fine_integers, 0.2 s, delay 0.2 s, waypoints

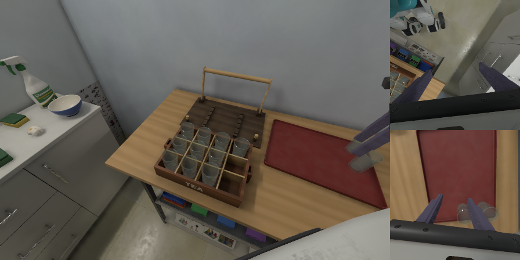R 289 -625 134, 9 6 -99, 53 -85 -1, 66. L 337 330 322, 0 0 -100, 0 100 0, 128. Base. Head -17 46. Camera 147 -24 523, 67 -21 -72, -30 -96 0
28928,-62515,13444,-29826,-8542,-1554,6634,33731,33022,32194,-20,31401,-23,12800,0,0,0,-2997,7980

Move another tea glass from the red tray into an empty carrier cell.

26086,-69076,12881,-30199,-7631,-1485,6634,33729,33025,32206,-18,31407,-9,12800,34,5,5,-2974,7979
